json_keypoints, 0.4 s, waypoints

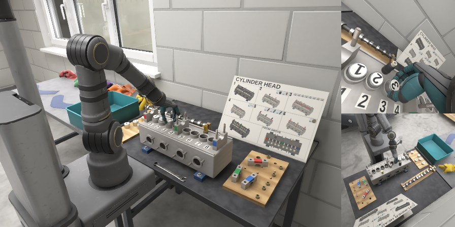R 410 37 938, 0 0 -100, 94 -34 0, 25, tips 13 19 105, 20 57 105, 6 56 105. Base. Camera -276 -609 1433, 66 61 -44, 66 -75 -5
{"arm": {"points": [410.6, 37.1, 1057.9, 389.3, 44.7, 938.0, 431.6, 29.6, 937.9], "thumb": [12.7, 19.1, 104.5], "index": [20.0, 57.3, 105.4], "middle": [5.6, 56.1, 104.9]}, "base": [0.0, 0.0, 0.000]}

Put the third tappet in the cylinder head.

{"arm": {"points": [410.5, 37.5, 1053.9, 396.1, 42.3, 933.9, 424.8, 32.1, 933.9], "thumb": [13.7, 35.5, 100.6], "index": [18.6, 47.6, 102.8], "middle": [5.3, 49.1, 102.6]}}
